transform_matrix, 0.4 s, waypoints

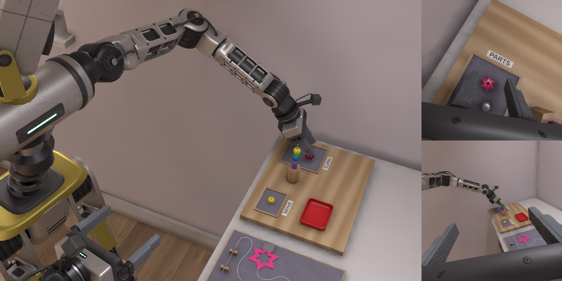R 399 -57 358, 0 100 -8, 100 1 5, 110. L 437 618 72, 50 25 -83, 44 -90 0, 42. Base. Camera 872 -443 1118, -44 59 -68, 80 60 0
right matrix: -0.047 0.999 -0.003 0.399 0.080 0.006 0.997 -0.057 0.996 0.046 -0.080 0.358; gripper: 0.110
left matrix: 0.742 0.444 0.503 0.437 0.368 -0.896 0.247 0.618 0.560 0.002 -0.828 0.072; gripper: 0.042
base: 0.000 0.000 0.000

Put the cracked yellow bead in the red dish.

right matrix: -0.047 0.999 -0.003 0.399 0.080 0.006 0.997 -0.057 0.996 0.046 -0.080 0.359
left matrix: 0.701 0.530 0.478 0.440 0.439 -0.848 0.297 0.578 0.563 0.002 -0.827 0.164
